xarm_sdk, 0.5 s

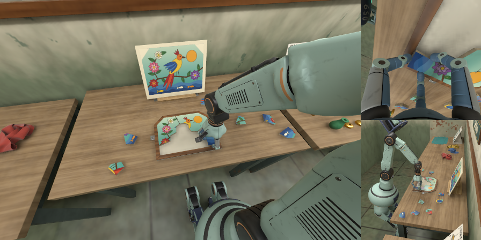R 281 7 27, -5 -9 -99, 100 0 -5, 45, tips 0 -30 145, 27 15 146, -26 15 146. Base. Head -10 55. Camera 50 197 561, 57 -10 -82, -17 -98 0
arm.set_servo_cartesian([281.4, 7.3, 27.1, -177.0, 5.2, 90.3])
arm.set_gripper_position(267)
arm.move_thumb(0.0, -29.7, 145.2)
arm.move_index(26.8, 15.4, 146.0)
arm.move_middle(-26.4, 14.9, 145.7)
base.move(0.0, 0.0, 0.0)
head.move(-10.1, 54.9)

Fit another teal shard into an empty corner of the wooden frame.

arm.set_servo_cartesian([281.0, 6.5, 27.4, -177.1, 5.2, 90.3])
arm.set_gripper_position(286)
arm.move_thumb(0.0, -31.9, 145.0)
arm.move_index(27.9, 16.2, 145.6)
arm.move_middle(-27.6, 15.5, 145.4)
head.move(-10.0, 55.0)
